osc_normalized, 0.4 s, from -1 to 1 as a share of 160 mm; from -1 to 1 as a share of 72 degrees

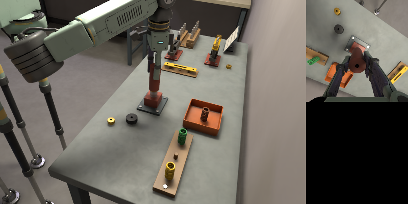R 686 -5 1000, 0 0 -100, -37 93 0, 36. Base. Camera 799 -657 1394, -13 77 -63, 98 21 5

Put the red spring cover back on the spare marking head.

[-0.007, 0.005, -0.010, 0.000, 0.000, 0.000, 1.00, 0.000, 0.000, 0.000]
